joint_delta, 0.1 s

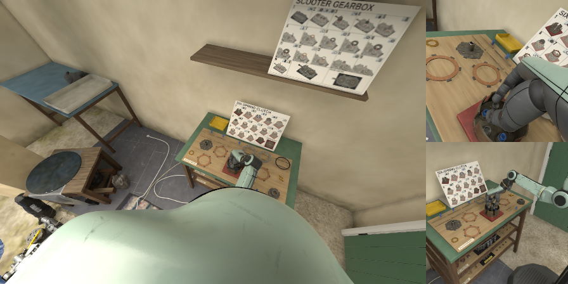R joints 3 3 92 30 -71 -33, 525 98 106, -11 19 -97, 86 51 0, 7, tips 20 38 149, 21 75 151, 8 53 88, -13 48 79. Torso joints 829. Base. Camera 52 20 986, 53 25 -81, 43 -90 0

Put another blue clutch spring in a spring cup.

R534509526517431460499t500500500i500499500m500500500r500500500 B500500500
